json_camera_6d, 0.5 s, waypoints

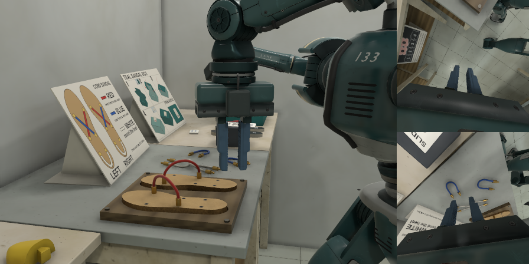R 86 -81 1376, -20 98 -6, 80 13 -59, 28. L 53 45 608, 1 98 20, 100 -3 9, 18. Base. Camera 375, 0 -98 -21
{"right": {"position": [0.086, -0.081, 1.376], "rotation": [0.571, 0.164, 0.804, 0.797, 0.125, -0.591], "gripper": 0.028}, "left": {"position": [0.053, 0.045, 0.608], "rotation": [-0.093, -0.202, 0.975, 0.996, -0.028, 0.089], "gripper": 0.018}, "base": [0.000, 0.000, 0.000]}

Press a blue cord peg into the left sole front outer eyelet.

{"right": {"position": [0.086, -0.081, 1.377], "rotation": [0.571, 0.166, 0.804, 0.796, 0.126, -0.591], "gripper": 0.028}, "left": {"position": [0.053, 0.045, 0.608], "rotation": [-0.093, -0.200, 0.975, 0.996, -0.029, 0.089], "gripper": 0.018}, "base": [0.005, 0.035, 0.095]}
